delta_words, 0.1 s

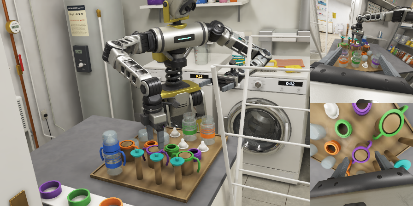R -39 547 1049, 0 100 0, 44 0 -90, 78. L 222 460 1361, -71 0 -71, -71 0 71, 110. Base. Camera 655, -3 36 93, 100 8 0

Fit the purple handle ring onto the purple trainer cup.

R left 6 down 16 cw 1 tipleft 1 L right 0 B500500500
